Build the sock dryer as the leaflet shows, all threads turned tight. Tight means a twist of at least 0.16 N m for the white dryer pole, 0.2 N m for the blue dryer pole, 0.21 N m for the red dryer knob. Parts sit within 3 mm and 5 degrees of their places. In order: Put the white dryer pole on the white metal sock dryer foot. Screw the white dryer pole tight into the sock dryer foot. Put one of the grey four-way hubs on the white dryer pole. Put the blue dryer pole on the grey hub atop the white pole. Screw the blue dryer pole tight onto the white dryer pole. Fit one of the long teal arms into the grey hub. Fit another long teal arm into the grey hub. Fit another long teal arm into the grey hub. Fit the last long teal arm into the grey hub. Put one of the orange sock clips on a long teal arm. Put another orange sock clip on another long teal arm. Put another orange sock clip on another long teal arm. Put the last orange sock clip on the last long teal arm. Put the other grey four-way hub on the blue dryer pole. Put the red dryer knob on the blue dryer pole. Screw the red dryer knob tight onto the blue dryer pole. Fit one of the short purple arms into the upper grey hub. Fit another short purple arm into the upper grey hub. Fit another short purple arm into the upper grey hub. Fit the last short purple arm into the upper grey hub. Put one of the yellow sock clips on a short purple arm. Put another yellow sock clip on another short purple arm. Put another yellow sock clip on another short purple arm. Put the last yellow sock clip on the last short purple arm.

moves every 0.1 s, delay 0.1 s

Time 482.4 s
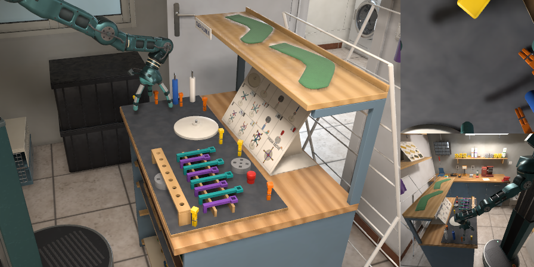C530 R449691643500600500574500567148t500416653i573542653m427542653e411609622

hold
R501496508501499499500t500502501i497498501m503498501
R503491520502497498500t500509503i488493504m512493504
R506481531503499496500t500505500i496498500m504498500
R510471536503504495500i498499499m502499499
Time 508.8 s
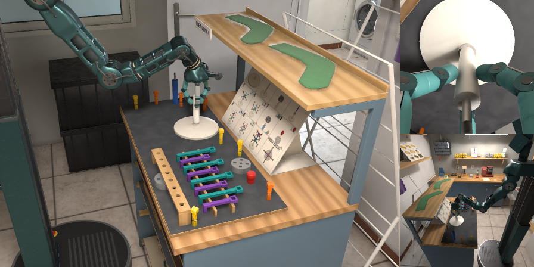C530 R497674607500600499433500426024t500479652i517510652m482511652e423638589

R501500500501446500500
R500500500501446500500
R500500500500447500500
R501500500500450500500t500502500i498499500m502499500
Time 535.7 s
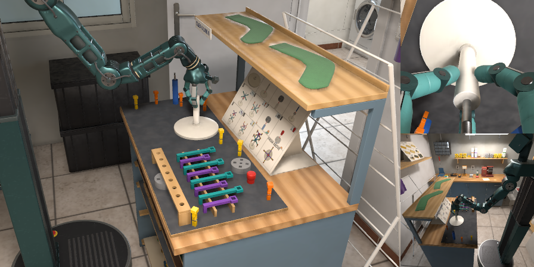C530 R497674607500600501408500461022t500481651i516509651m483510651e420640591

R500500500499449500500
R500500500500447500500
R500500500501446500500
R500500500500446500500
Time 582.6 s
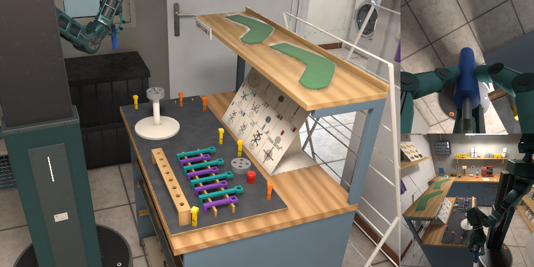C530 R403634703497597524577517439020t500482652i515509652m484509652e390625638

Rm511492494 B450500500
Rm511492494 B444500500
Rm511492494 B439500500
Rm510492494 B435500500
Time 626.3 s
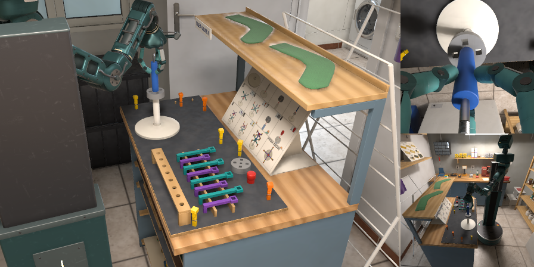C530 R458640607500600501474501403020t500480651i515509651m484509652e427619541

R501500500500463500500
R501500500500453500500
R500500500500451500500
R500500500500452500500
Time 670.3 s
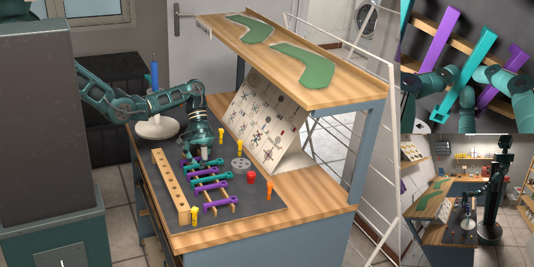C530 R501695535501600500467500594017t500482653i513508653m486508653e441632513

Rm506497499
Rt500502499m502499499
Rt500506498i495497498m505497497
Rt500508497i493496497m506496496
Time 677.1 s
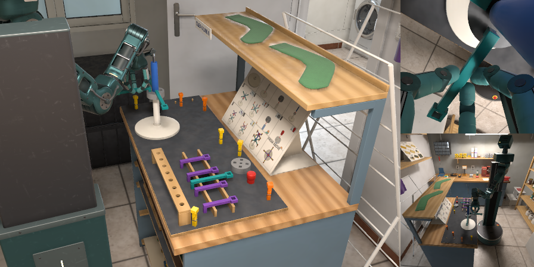C530 R440657599497600505533506406012t500482653i511506651m490506652e421633529

R500504499i499496499m503495497
R500503500i499496499m503495497
R500503500i500496499m503495498
R500503500t500506497i500497499m502496498
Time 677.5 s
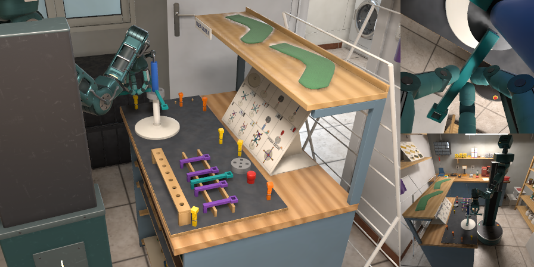C530 R440659599496600505533506406012t500482653i511506651m490506652e421633528

Rt500502500i500499500m501499500
Rt500499500i501500500m499500500
Rt500499500i501501500m499501500
Rt500498499i502501500m498501499
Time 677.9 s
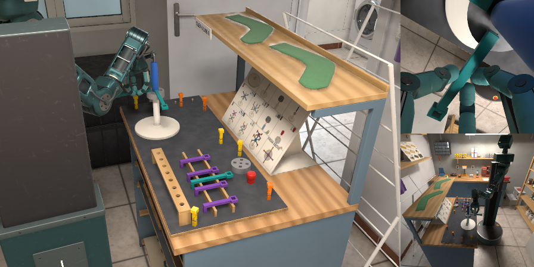C530 R440659599497600505533506406014t500480653i511507651m489506652e421634528

Rt500498499i503502500m498501499
Rt500497500i504502500m497502500
Rt500498500
Rt500501500
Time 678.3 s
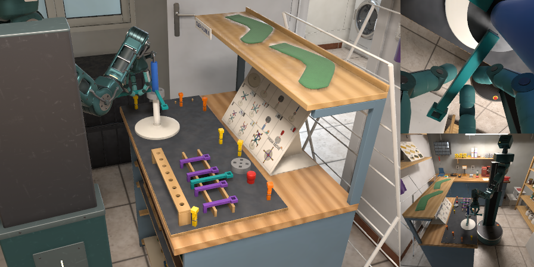C530 R440660599496600505533506406020t500477652i514508651m487508651e421634528

Ri502501501m496502501
Ri502501501m496502501
Ri502501501
Ri502501501m498501500
R499498500
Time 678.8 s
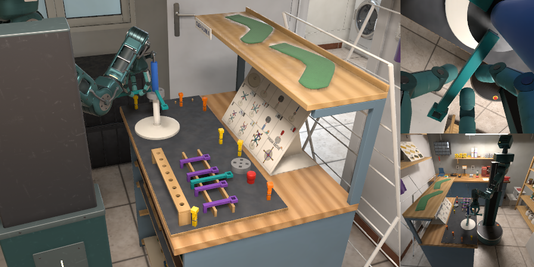C530 R440660599496600505533506406024t500479652i517510652m483510652e421634528

R499487499500500499500
R500474498
R506466491498499497500
R514467482495499495500
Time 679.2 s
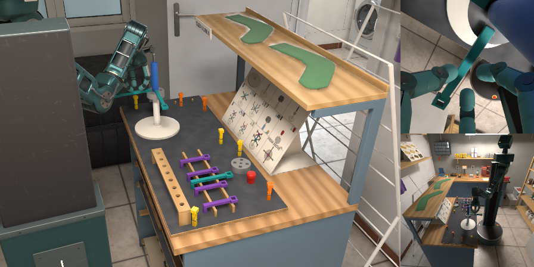C530 R441650598499600505534505406025t500479652i518510653m482510652e422631531

R524478472496503497500
R532491465497508500500m499501500
R536501461499511502500
R536506462499512501500
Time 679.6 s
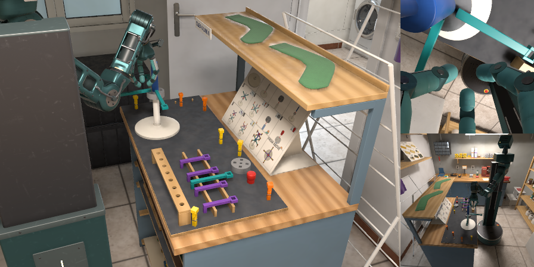C530 R452645586501600501527500404025t500479652i518510653m482511652e427630529

R534510461499513500500
R533511462500514500500t500499500i501501500
R533513462500515500500
R532515462500515500500
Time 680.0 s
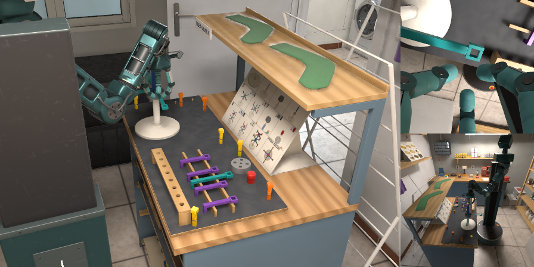C530 R468650568500600501505501400027t500478652i519511653m481511652e433635516

R531517462499515499500
R530520462499515499500m499500500
R529522462499515500500
R528524463500515500500i501500500
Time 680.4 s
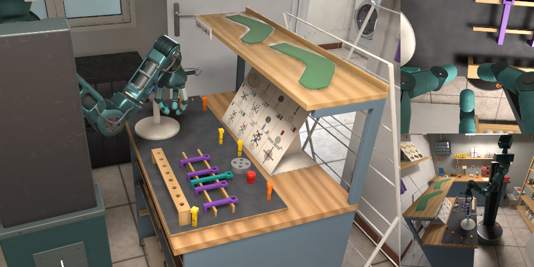C530 R480657554500600500485500401028t500478652i519511653m481511652e434638508

R527526464500515499500
R527526464500515499500t500499500
R526526463500516500500
R525527463500516500500
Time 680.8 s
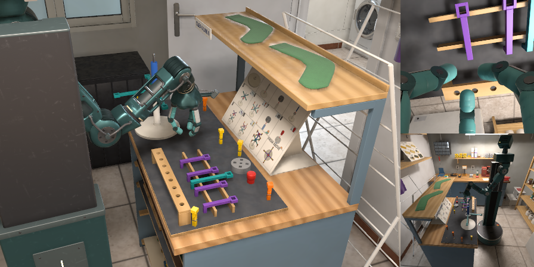C530 R493669537500600500461500408029t500477652i520511653m480511652e433642497

R525528463499515499500
R524528463499515499500
R521527467500514499500
R518525471500512499500
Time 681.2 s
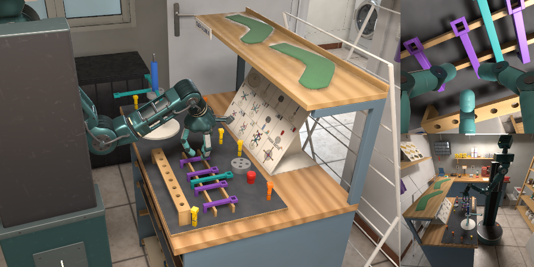C530 R502679523500600500443500418029t500477652i520511653m480511652e432643492

R512524480500508499500
R507521488500505499500
R503513495
hold
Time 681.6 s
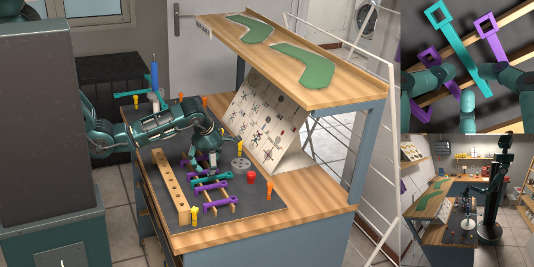C530 R507689515501600500435501424029t500477652i520511653m480511652e432644488

hold
hold
hold
R500506500
R500511501501500501500
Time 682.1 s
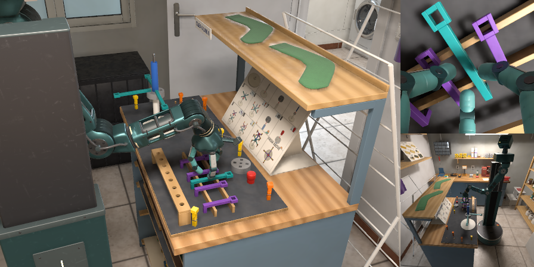C530 R507690515501600500435501424029t500477652i520511653m480511652e431644488

R500512501
R501509500
R500506499
R500504500
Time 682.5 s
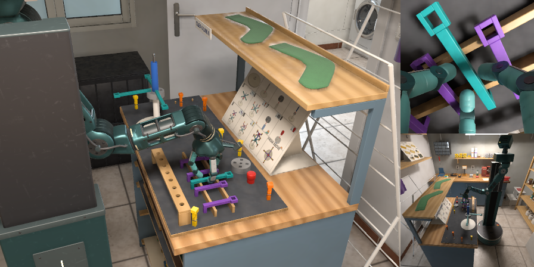C530 R507694515500600501435501424029t500477652i520511653m480511652e431644488

hold
hold
R500500500t500502500i497498500m502499500
Rt500504500i495497500m504498500
Rt500504500
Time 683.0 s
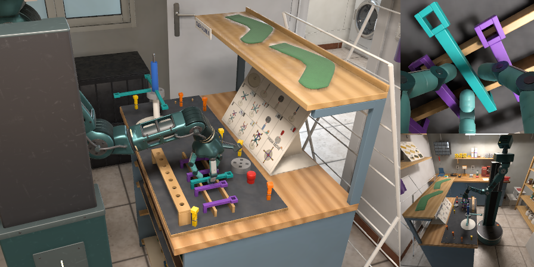C530 R507695515500600501435501424028t500478652i519511653m481511652e431644488

Rt500504500i495497500m504498500
Rt500504500i495497500m504498500
Rt500504500i499500499m504497500
Rt500499500m505497500
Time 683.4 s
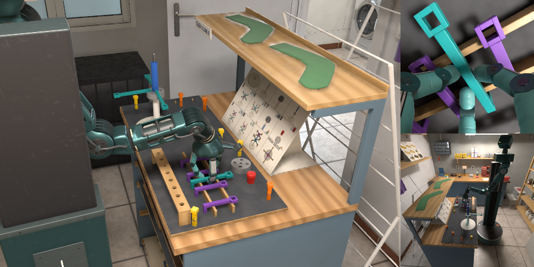C530 R507695515500600501435501424019t500482652i515509654m484509653e431644488

Rm506497500
Rt500501500i497498499m502499499
Rt500506498i493496497m505497496
Rt500508497i491495496m507496495
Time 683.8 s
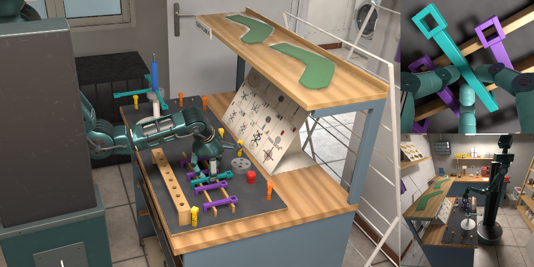C530 R507695515500600501435501424017t500483653i516509653m488507653e431644488

Ri491495496
hold
Rt500503499
hold
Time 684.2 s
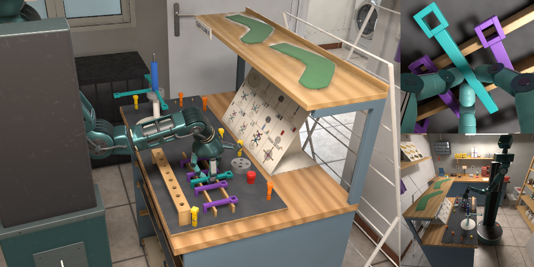C530 R507695515500600501435501424012t500487651i516509653m490506651e431644488

R500497500
R500485500
R500471500
R503458502499499500500
